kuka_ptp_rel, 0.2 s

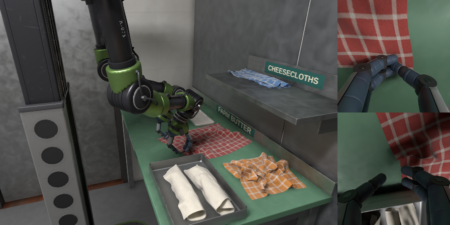R joints -34 3 74 20 -102 33, 362 5 844, 14 5 -99, 99 0 14, 25, tips 0 -22 145, 12 21 147, -12 21 146. L joints -3 -3 74 7 -111 11, 345 197 816, 0 1 -100, -99 -14 0, 0, tips 0 1 143, 12 -2 145, -12 -2 145. Torso joints 818. Base. Camera 44 -819 1393, 28 88 -39, 95 -31 -1

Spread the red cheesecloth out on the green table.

R: GRIP(24.9)
L: PTP_REL {A1 0.37, A2 -0.12, A3 0.22, A4 -0.25, A5 -0.13, A6 -0.36}
